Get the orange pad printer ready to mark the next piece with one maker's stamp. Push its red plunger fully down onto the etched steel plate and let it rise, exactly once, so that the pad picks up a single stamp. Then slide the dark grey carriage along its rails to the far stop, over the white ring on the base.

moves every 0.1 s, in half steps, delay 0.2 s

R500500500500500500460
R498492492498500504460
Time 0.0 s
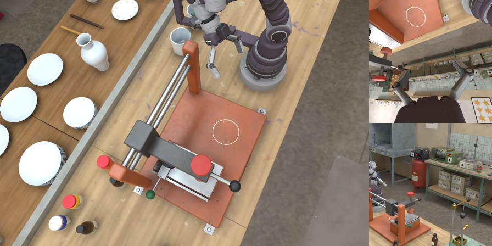C570 R517635334542578454563511577092e535605371

R493482480495500512460
R486468459493502524460
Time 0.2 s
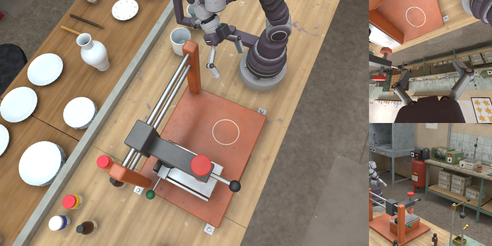C570 R517635334542578454563511577091e535605370

R479458441490502533460
R474456424490502539460
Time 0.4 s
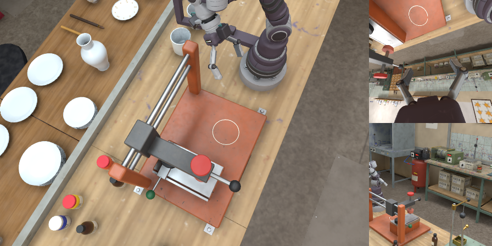C570 R517634332539579453562515577078e535605370

R473458414488502543460
R469466408485504545460e498508466
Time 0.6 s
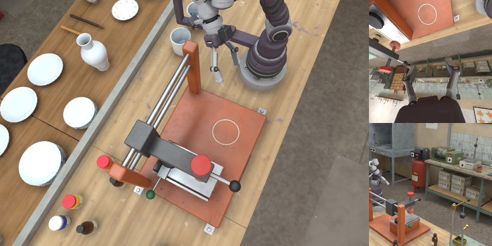C570 R515630326529582450561524576060e535605368

R469474406483504545460
R467482404484504543463
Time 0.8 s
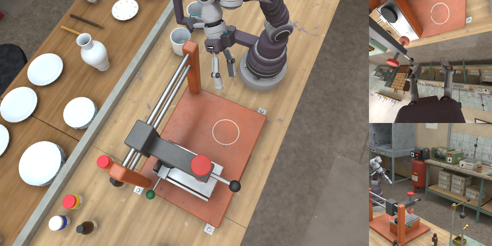C570 R513627321521583449558532575046e535606365

R468488402484504543500
R468496400483504545500
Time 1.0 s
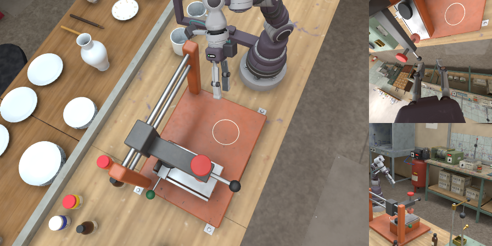C570 R510624310507582444552545572023e535606362

R468500400483504545500
R468506402483502545500
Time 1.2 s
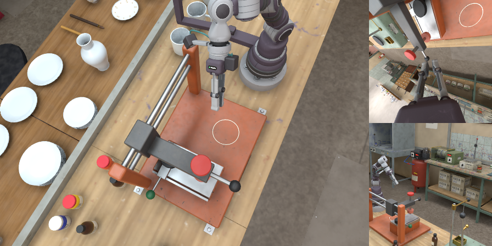C570 R507624302495580440546555570005e536607358

R467510404485502545500
R469514410486502541500
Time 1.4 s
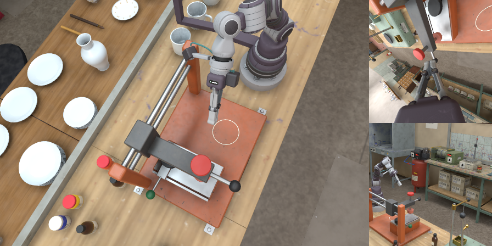C570 R504624293484576436539564566000e536609354

R475514420488502537500
R480512437490502529500
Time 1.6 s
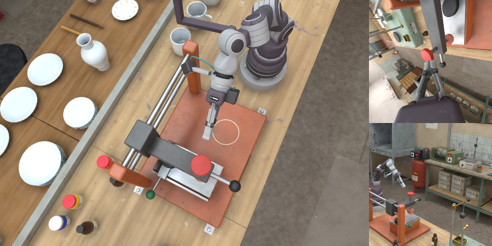C570 R502625284474570433530571563000e536611350

R485510453493502524500
R490506469495502516500
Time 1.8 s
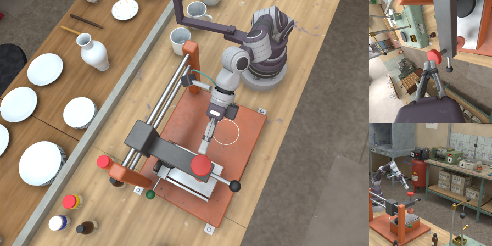C570 R500627278466564431523576560000e536613347

hold
hold
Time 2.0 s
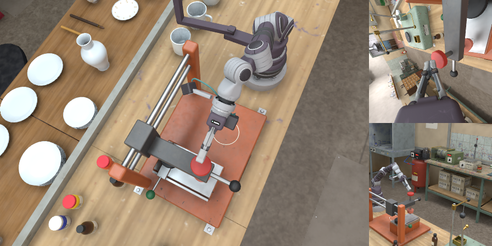C570 R498628274462560430518579558000e537615344

R498500498
hold
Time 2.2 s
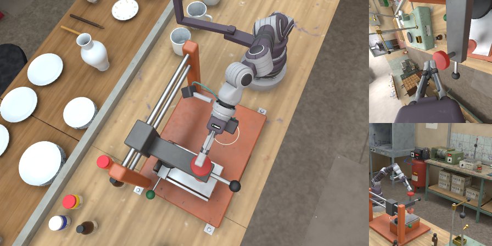C570 R498628273460559430516580558000e537616343

hold
R500502500
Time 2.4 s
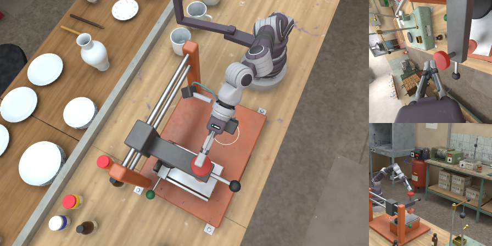C570 R498628272460559430516580558000e537616343

R498510498
R498520498
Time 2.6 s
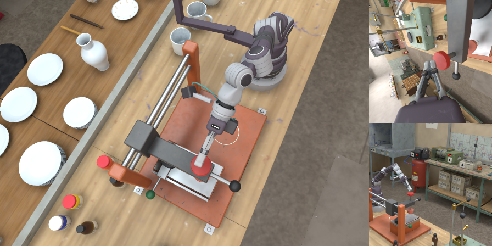C570 R498628272460559430516580558000e537616342

R498528498
R500534500
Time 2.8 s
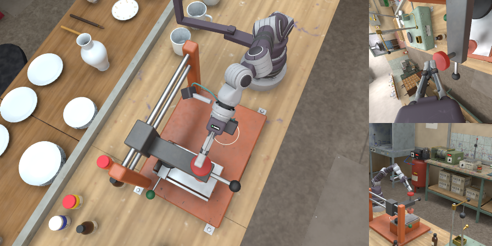C570 R498629272460559430516580558000e537616343

R500534500
R500534500
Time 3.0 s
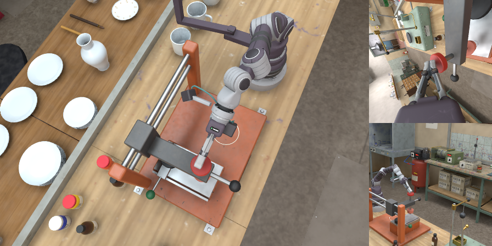C570 R498631272460559430516580558000e535616344

R502532500
R502528502
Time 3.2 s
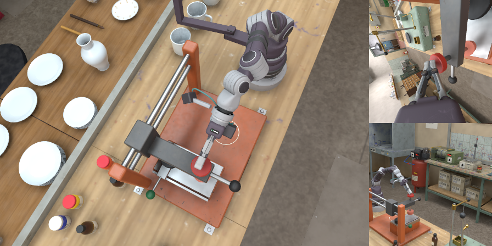C570 R498634272460559430516580558000e534615346

R502522502
R500518500
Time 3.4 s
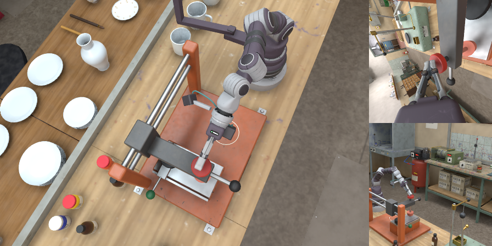C570 R498637272460558429516580557000e532615347

R500512500
hold
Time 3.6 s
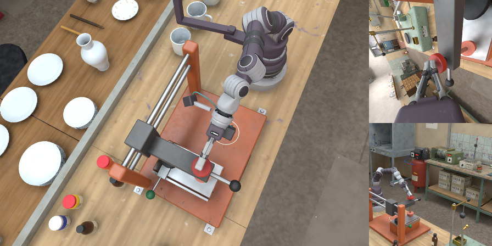C570 R498638272460558429516581557000e531615348

hold
hold
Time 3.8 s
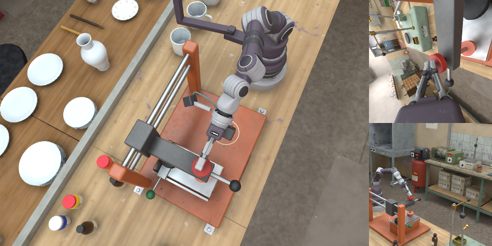C570 R498638272460558429516581557000e531615349

R500502500
R500492500
R500478500
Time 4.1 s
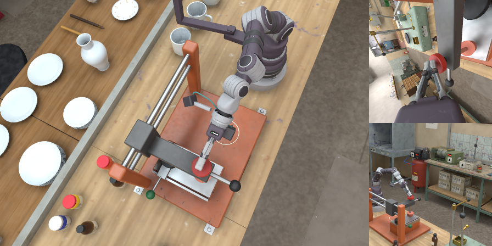C570 R498638272460558429516581557000e531615349

R500466500
R498460500
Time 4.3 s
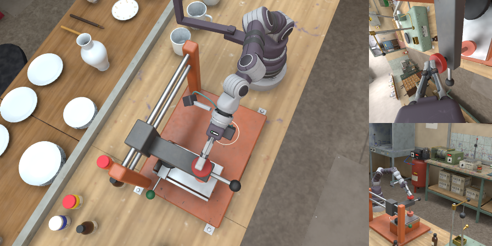C570 R498637272460559429516580557000e532615348

R500458498
R514466495500498500500
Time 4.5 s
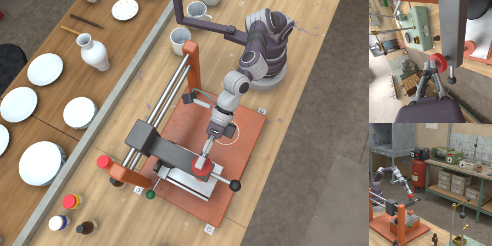C570 R498634272460559430516580558000e533615347

R533478492502496498500
R557492489506496496500
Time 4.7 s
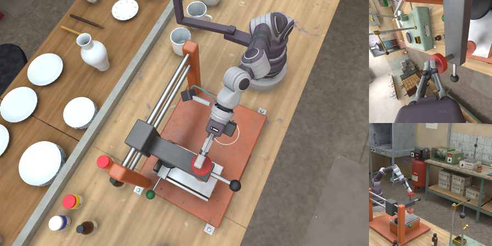C570 R498630272460559430517580558000e535616344

R573504488508494494540
R579520484508494494540
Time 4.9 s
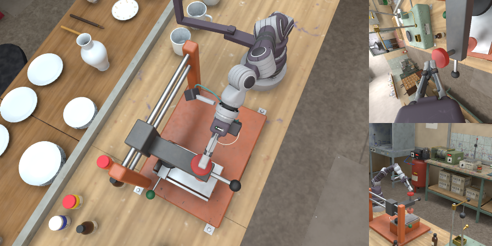C570 R501629271462560430516579559000e537616343

R575538482508492494540
R561554477508492492540
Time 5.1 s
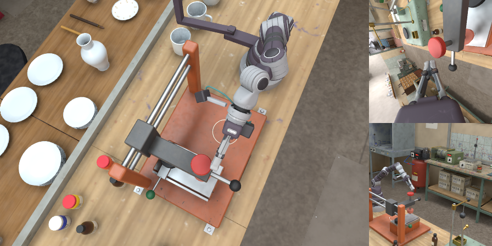C570 R508629270464562431516577561000e541616342

R546566475510492493540
R526576469510492493539
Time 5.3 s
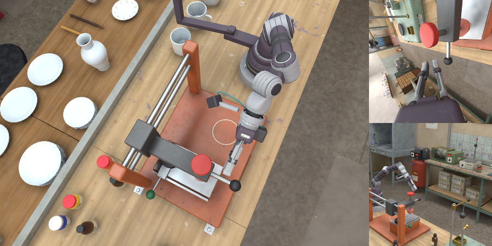C570 R515633269466565432516575564013e542615342

R512580469510492495500
R498572470508492494500
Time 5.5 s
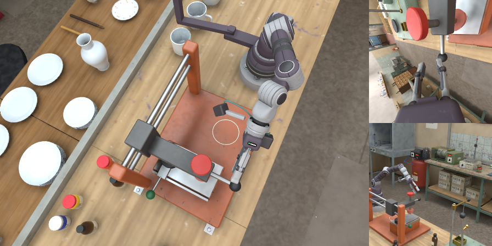C570 R518637267469567433517574566026e542616341

R492560473506494494500
R489544479504496496500
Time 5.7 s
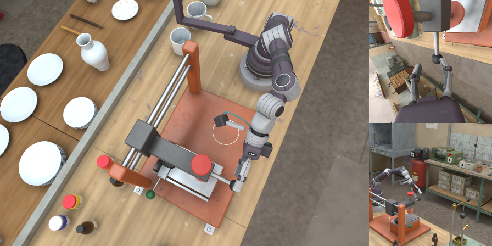C570 R519646263472570435516571569048e542619338

R489532485504498496500
R492518492502498498500
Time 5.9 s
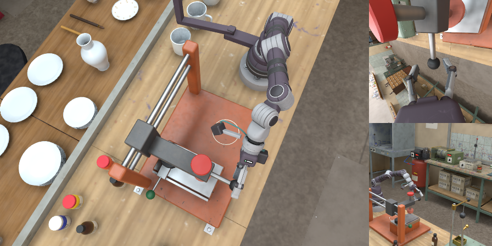C570 R518652261475572435516569571056e542622335

R496508496
hold
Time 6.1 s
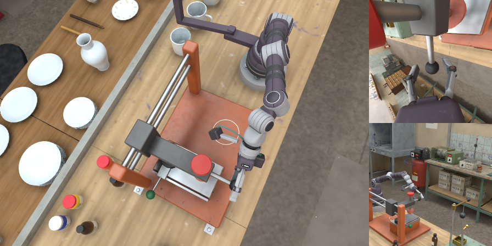C570 R517654260476573436516568572056e542626333

hold
hold
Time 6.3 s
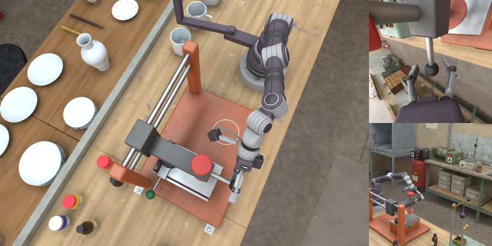C570 R517655259476573436516568572056e542627332

R500500500500500500460
hold
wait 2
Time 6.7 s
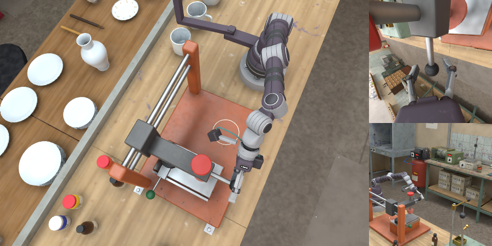C570 R517655259476573436516568572056e542627332

hold
hold
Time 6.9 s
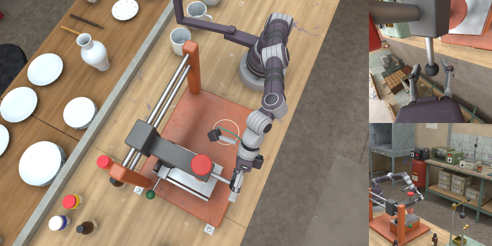C570 R517655259476573436516568572044e542627332

hold
hold
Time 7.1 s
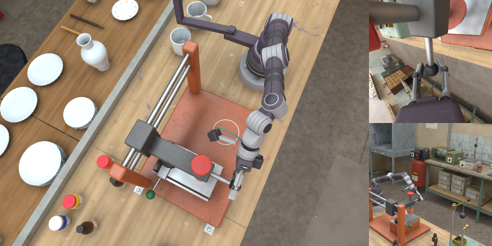C570 R517655260476573436516568572029e542627332

R504498506500500500500
R511498519504502498500
